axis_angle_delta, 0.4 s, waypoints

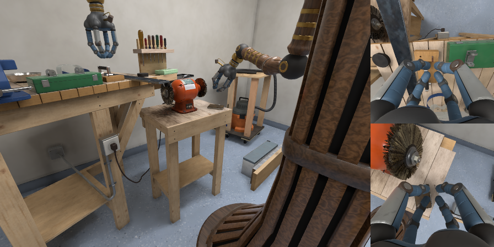R 642 -391 882, 47 21 -86, -34 -86 -39, 27, tips 0 -22 178, 24 2 180, 1 24 178, -23 2 179. L 816 281 1113, 0 0 -100, -81 59 -1, 20, tips 0 20 179, 20 0 178, 0 -20 179, -20 0 179. Base. Camera -150 569 1123, 71 -59 -39, -64 -77 -1

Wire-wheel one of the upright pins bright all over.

right position: -0.5 -2.9 -7.8; rotation: 0.12 -0.39 0.91 23.0; gripper: 2.4; thumb: 0.0 0.1 0.1; index: -0.2 -0.1 -0.1; middle: -0.1 -0.2 0.1; ring: 0.2 -0.2 0.0
left position: 0.0 -0.1 0.0; rotation: 0.69 0.72 0.10 0.1; gripper: 2.0; thumb: 0.0 0.0 0.0; index: 0.0 0.0 0.0; middle: 0.0 0.0 0.0; ring: -0.1 0.0 0.0
base: 0.0 0.0 0.0
